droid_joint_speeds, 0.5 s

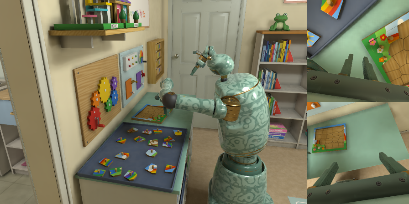R joints 100 96 -23 131 157 -132 88, 391 -397 298, 56 1 -83, 1 -100 0, 110. L joints 117 9 -90 90 133 -111 156, 530 -16 83, 0 0 -100, 63 -78 0, 26. Torso joints 129. Base. Camera 260 1377 686, 24 -91 -34, -97 -25 -1

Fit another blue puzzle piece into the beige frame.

[0.00, 0.00, 0.00, 0.00, 0.00, 0.00, 0.00, 0.00, -0.02, 0.67, 0.07, 1.00, 0.04, -0.04, -0.17, 0.76, -0.001, 0.000, 0.000, 0.000]
